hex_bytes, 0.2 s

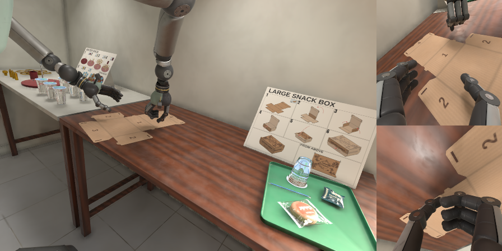R -97 343 860, -5 99 15, -99 -3 -14, 0, tips 0 0 145, 23 11 108, 0 11 108, -23 11 108. L -338 315 938, 86 51 5, -14 33 -94, 89, tips 0 54 145, 23 -52 147, 0 -52 147, -23 -52 147. Base. Camera 400, 5 38 92, 99 -13 0

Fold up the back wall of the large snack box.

8137ED893800800800FFF8008008008008008008008008008008008007578358658008008004A6800800800800800800800800800800800800800800800
